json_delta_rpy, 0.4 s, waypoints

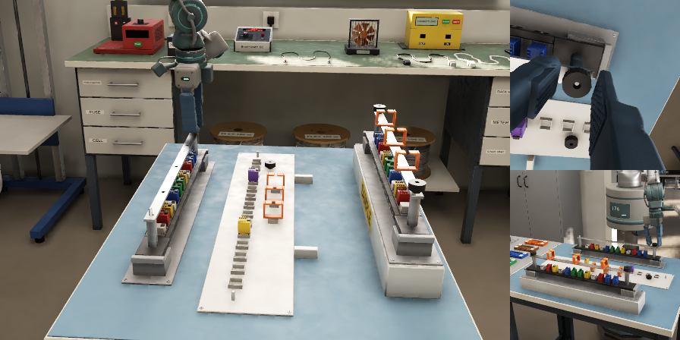R 444 391 110, -1 12 -99, -12 99 12, 32. Base. Camera 874 -800 504, -22 90 -38, 97 24 1

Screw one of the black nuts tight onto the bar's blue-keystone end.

{"arm": {"position": {"x": -11.1, "y": -7.3, "z": 0.6}, "rotation": {"roll": 0.0, "pitch": 0.0, "yaw": 51.7}}, "base": {"forward": 0.0, "left": -0.1, "turn_left": 0.0}}
